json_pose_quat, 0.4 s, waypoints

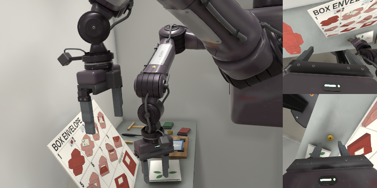R 354 77 65, 0 0 -100, 65 76 0, 54. L 383 271 311, -1 0 -100, 0 -100 0, 110. Base. Camera 24 788 511, 44 -87 -23, -90 -43 -8
{"right": {"position": [0.354, 0.077, 0.065], "rotation": [0.002, -0.348, -0.937, 0.001], "gripper": 0.054}, "left": {"position": [0.383, 0.271, 0.311], "rotation": [0.001, 1.000, 0.002, -0.003], "gripper": 0.110}, "base": [0.000, 0.000, 0.000]}

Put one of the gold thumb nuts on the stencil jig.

{"right": {"position": [0.350, 0.086, 0.035], "rotation": [-0.004, -0.315, -0.949, 0.002]}, "left": {"position": [0.384, 0.269, 0.311], "rotation": [0.000, 1.000, 0.002, -0.003]}}
